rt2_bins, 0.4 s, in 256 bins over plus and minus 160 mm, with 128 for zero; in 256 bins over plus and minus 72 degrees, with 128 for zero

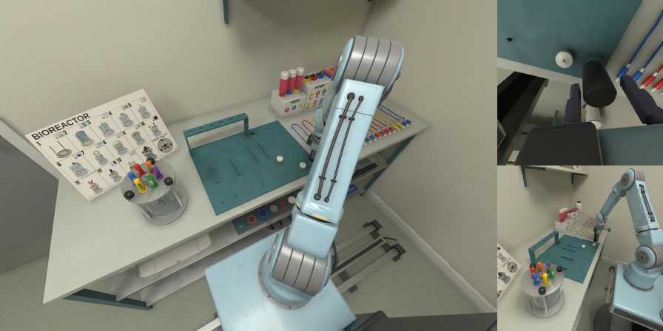R 388 -349 86, 1 0 -100, 50 -86 1, 54. Base. Camera 8 151 711, 56 -28 -78, -45 -90 0

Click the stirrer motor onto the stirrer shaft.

0 129 126 127 128 128 128 62 128 128 128
